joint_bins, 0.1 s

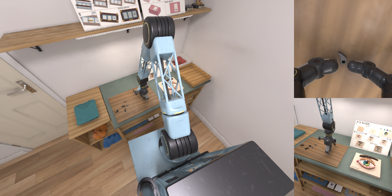R joints 7 45 6 116 -12 19 -11, 631 -20 26, 0 0 -100, 94 33 0, 15, tips 0 -21 158, 30 124 157, 0 18 160, -30 122 159. Torso joints 521. Camera 9 177 903, 55 -21 -81, -36 -93 0

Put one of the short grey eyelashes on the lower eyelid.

128 129 128 128 128 127 128 25 128 128 128 128 128 128 128 128 128 128 128 128 128
